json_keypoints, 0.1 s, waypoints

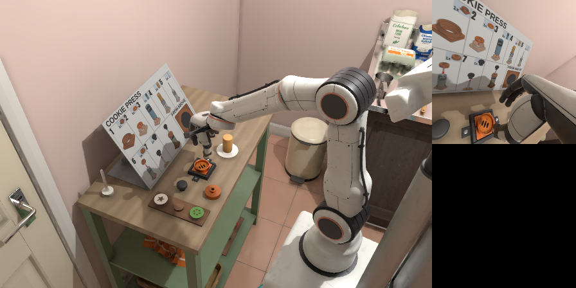R 598 -145 101, 3 -4 -100, 81 -59 4, 57, tips 22 28 177, 34 105 178, 9 106 178, -14 58 92, -31 57 83. Base. Camera 28 691 1057, 38 -62 -68, -85 -52 0
{"arm": {"points": [594.5, -140.6, 220.6, 566.9, -122.6, 99.0, 628.7, -167.6, 102.4], "thumb": [21.6, 27.5, 176.7], "index": [34.1, 104.9, 178.1], "middle": [8.6, 105.8, 177.9], "ring": [-14.0, 58.4, 92.1], "little": [-30.9, 56.5, 83.1]}, "base": [0.0, 0.0, 0.000]}

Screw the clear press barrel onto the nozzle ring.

{"arm": {"points": [607.2, -160.5, 239.6, 575.8, -147.4, 118.3, 644.8, -180.4, 121.1], "thumb": [21.7, 27.3, 176.7], "index": [34.1, 104.5, 178.1], "middle": [8.6, 105.0, 178.0], "ring": [-14.1, 57.9, 93.1], "little": [-30.4, 55.8, 84.0]}, "base": [0.9, -0.5, 0.000]}
